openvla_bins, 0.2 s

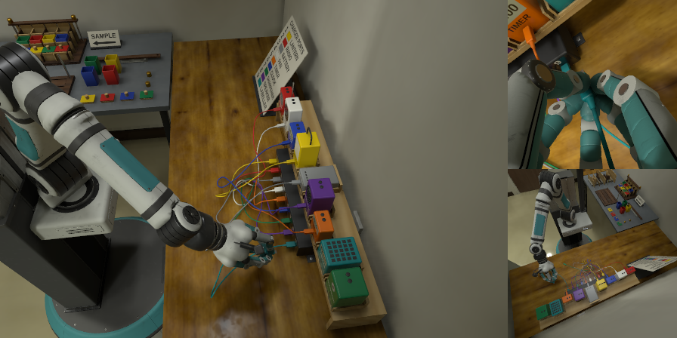R 25 204 818, 68 38 62, -71 53 46, 6, tips 0 -17 144, 10 -5 149, 5 6 147, -6 5 146, -13 -4 147. Base. Camera 906, 1 -63 -78

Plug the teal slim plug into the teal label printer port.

164 137 129 132 137 127 3 128 128 128 128 128 128 128 128 128 128 128 128 128 128 128 128 128 128
